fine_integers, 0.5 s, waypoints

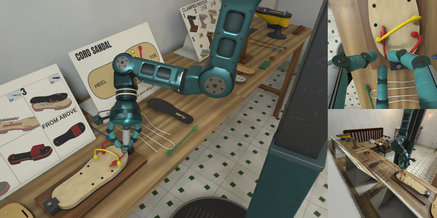R 324 168 98, 3 21 -98, 68 -72 -14, 20, tips 0 -19 152, 16 9 152, -16 9 152. Base. Camera -73 564 669, 42 -67 -62, -85 -52 -1
32448,16757,9790,-27480,-10718,-1530,2028,0,-1851,15189,1595,921,15226,-1593,920,15211,0,0,0

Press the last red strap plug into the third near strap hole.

32516,16853,9500,-27368,-12563,-778,2020,0,-1851,15193,1561,959,15230,-1560,959,15214,-17,0,-3
